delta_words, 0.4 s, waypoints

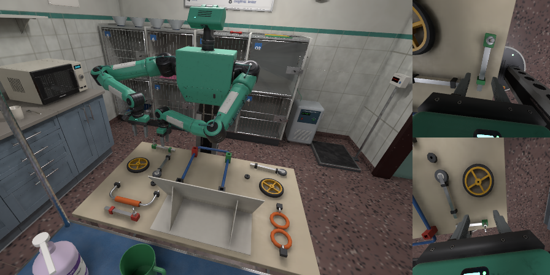R -349 579 946, 0 100 0, -98 0 22, 56. L -235 692 1043, 0 100 -1, 28 1 96, 50. Base. Camera 761, 3 52 85, 100 -5 0

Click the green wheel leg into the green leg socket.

R right 0 L right 6 down 54 away 2 tipaway 0 B500500500
